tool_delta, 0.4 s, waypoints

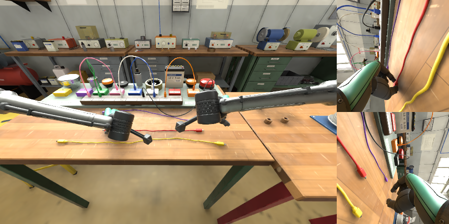R 216 294 309, 71 70 3, 2 -6 100, 10, tips 15 29 124, 15 65 125, 6 43 74, -10 40 66, -21 39 59. L -246 351 314, -71 70 5, -1 6 -100, 2, tips 14 -33 124, 16 -56 126, 7 -43 74, -10 -40 66, -21 -39 59. Base. Head 0 27. Camera 1223, 0 64 77, 100 0 0

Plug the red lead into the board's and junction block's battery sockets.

R500500500i499500500m500500500r500500500l500500500 L489499489500500500498t502490498i501509497m500500495r500500496l501499496 B500500500
